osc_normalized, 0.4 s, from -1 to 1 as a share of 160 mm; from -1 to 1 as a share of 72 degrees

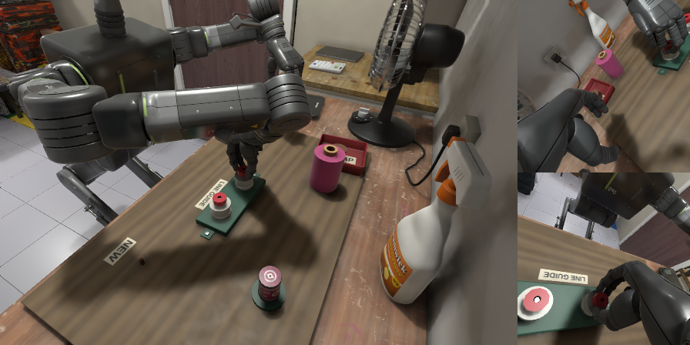R 510 -112 76, 0 0 -100, -88 47 -1, 23, tips 15 28 124, 24 66 125, 7 68 125, -10 40 66, -22 39 59. L 479 150 147, 0 0 -100, -90 43 0, 57, tips 15 -10 124, 24 -83 125, 6 -83 125, -10 -40 66, -21 -39 59. Base. Camera 742 -508 459, -34 68 -65, 89 46 2

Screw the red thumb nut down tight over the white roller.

[-0.005, -0.001, 0.000, -0.002, 0.001, -0.548, 0.86, 0.006, 0.032, -0.006, -0.005, -0.023, -0.006, 0.000, -0.021, -0.006, 0.000, 0.000, -0.019, 0.001, 0.000, -0.016, 0.000, 0.000, 0.000, 0.000, 0.000, 0.000, -0.20, 0.000, 0.000, 0.000, 0.000, 0.000, 0.000, 0.000, 0.000, 0.000, 0.000, 0.000, 0.000, 0.000, 0.000, 0.000, 0.000, 0.000, 0.000]
